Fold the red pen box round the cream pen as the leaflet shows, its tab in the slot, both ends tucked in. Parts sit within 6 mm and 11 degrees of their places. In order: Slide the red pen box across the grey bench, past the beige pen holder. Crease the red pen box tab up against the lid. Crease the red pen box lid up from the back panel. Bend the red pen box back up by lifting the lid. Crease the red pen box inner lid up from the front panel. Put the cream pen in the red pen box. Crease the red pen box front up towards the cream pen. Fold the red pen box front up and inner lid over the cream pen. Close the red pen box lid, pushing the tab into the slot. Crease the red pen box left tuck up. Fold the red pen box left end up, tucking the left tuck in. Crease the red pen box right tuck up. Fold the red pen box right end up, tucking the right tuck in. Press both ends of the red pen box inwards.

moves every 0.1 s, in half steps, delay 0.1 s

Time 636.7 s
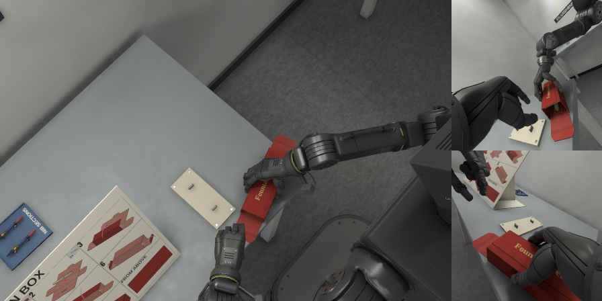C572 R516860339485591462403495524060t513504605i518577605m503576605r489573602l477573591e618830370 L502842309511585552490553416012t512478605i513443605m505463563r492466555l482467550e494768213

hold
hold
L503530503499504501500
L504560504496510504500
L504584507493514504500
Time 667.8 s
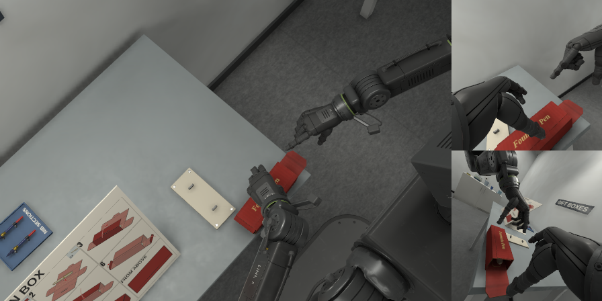C572 R540841364464588470415456471061t512490603i513589604m505537563r492534556l482533551e642793409 L521840340520592534565514425071t513505605i515415606m503428605r489443600l480457585e502811236

Li502497499m500490500r501481499
Lr501493499l501489496
Lm500497500
Ll500496498
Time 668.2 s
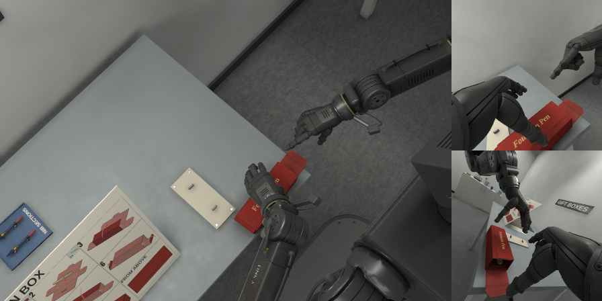C572 R540841364464588470415456471061t512490603i513589604m505537563r492534556l482533551e642793409 L521840340520592534565514425081t513510603i517413605m503411606r489411603l477416588e502811236

Ll500497498
hold
R503504497500494503500t500509501i499495501 L501514499500498497500
R503520506504484504500t500515501i499490501e480482517 L501546501499496493500
R504536516507476507500t500515501i500489501e480492511 L504578504496494490500
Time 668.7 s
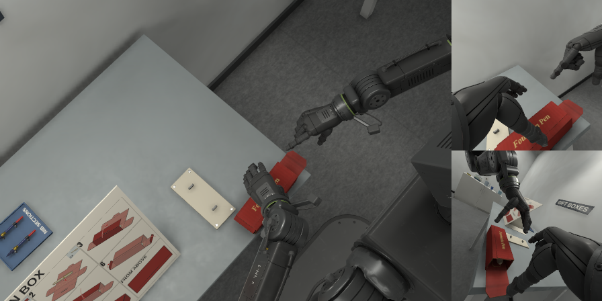C572 R541842363464588469415456471058t512492604i513588604m505537563r492534556l482533551e642792409 L521840340520592534565514425081t513510603i517413605m503410606r490410602l477412585e502811236

R501558518508470511500t500512500i500488500e487532487 L506602506496492487500
R501570516508464514500t500512500i500487500e492562466 L506606506494492489500
R500568508507462516500t500513500i500488500e487570462 L506578503496494490500
R500554503507464516500t500512500i500488500 L506542500
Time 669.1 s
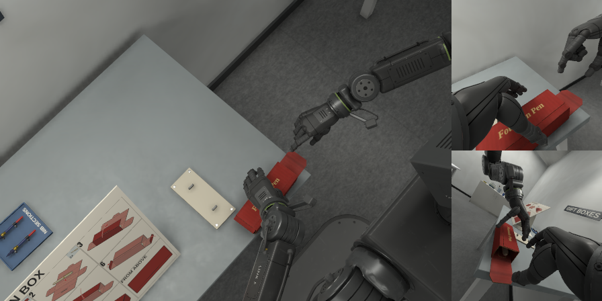C572 R541850366465588468423454456033t512509605i512572605m505537563r492534556l482533551e639795408 L521855341525591533568508428081t513510603i517413605m503410606r490410602l477412585e507815237

R499532501506474511500t500508500i500489500
R499514499t501501499i501495499m500500499r500500499l501500499
Rt500499500i500499500m500499500
Rt500499500i500499500
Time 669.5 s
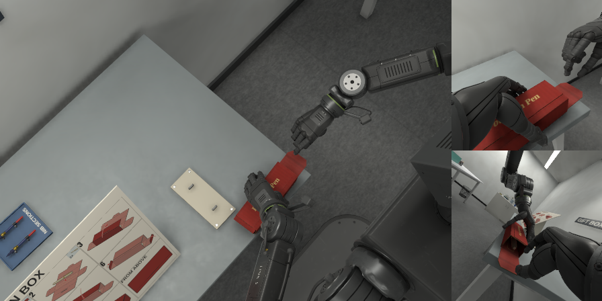C572 R541857367465587464435450442015t512520604i513559605m505537562r492534556l482533551e637803404 L522860342526591532570505428081t513510603i517412605m503410606r490410602l477412585e508817237

Rt500505499i500494499m500500499l500500499
Rt500502500i500499500m500501500r500500501l500499500
Rt500502500i500499500
Rt500505499i500496499m500500499r500500499l500500499 L499498499
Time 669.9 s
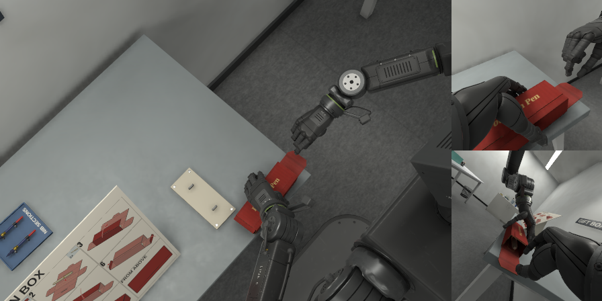C572 R540857367465587464436450442013t513522604i513557605m505537562r492533555l482533550e637803404 L522860342526591532570505428081t513510603i517412605m503410606r490410602l477412585e508817237

R500498497t500500501i500501500m500500501r500501500l500501500
Rt500504499i500496499m500499500r500500499
Rt500498501i500502501m500500501r500500501l500500501
Rt500503499i500499500
Rt500497501i500502501
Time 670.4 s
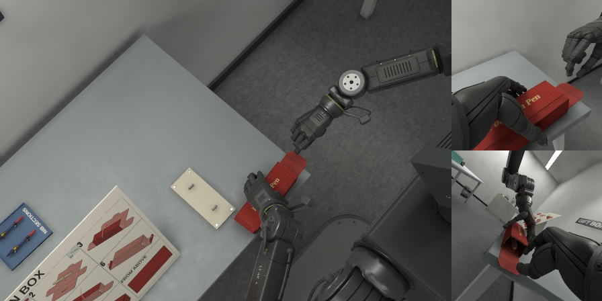C572 R540857366465587465436450442010t513524604i513556605m505536562r492534555l482533550e637803404 L522860342526591532570505428081t513510603i517412605m503410606r490410602l477412585e508816237

Rt500498500
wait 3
R501504499 Lt500496501i500501501m500501500r500502500l500501501
R501508499 Lt500489502i500507501m500507500r500507500l500505503
R500512497500500503500 Lt500484501i500512501m500512500r500512500l500509505
R499514499 Lt500487500i500512500m500511500r500511500
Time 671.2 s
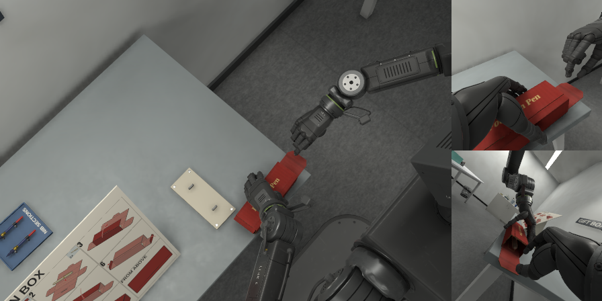C572 R540858366465587464436450442013t513522604i513557605m505536562r492534556l482533550e637803404 L522860342526591532570505428080t513506604i517415605m503412606r490412603l477413586e508816237

R500514497 Lt500490500i500510500m500511500r500511500l500507503
R501514499 Lt500503500i500497500m500512500r500511500l500510502
Lt500497500i501500500m500505500r500505500l500507502
R501504499 Lt500490500i500502500m500497500l500502500
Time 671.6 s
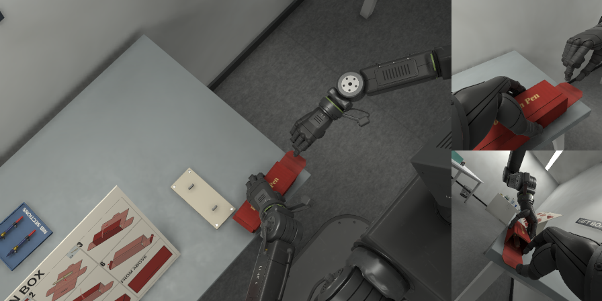C572 R540860366464586464436449442013t513522604i513557605m505536562r492534556l482533550e636805402 L522860342526591532570505428061t512498604i518423606m503426606r490427603l477424591e508816237

Lt500482499i500506500m500496499r500499500l500499500
Lt500482499i499506500m500500499
Lt500485499i500508500m500503499
Lt500487500m500504500l500502500
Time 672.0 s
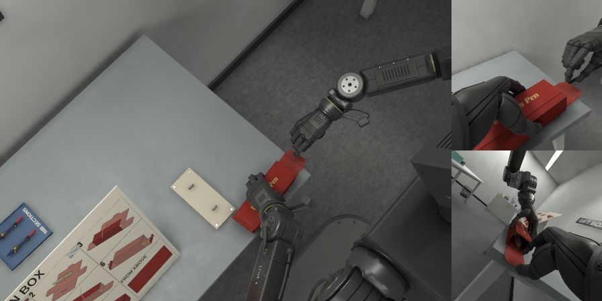C572 R540861366464586464436449442013t513522604i513557605m505536562r492534556l482533550e636805402 L522860342526591532570505428059t513495604i518422605m503423605r490426603l477426592e508816237

R500498500 L500496497501500499500
R496498501 L499492496506500497500l500501500
L497488494509500494500t499486499l500499500
R496500501 L497486494511500492500
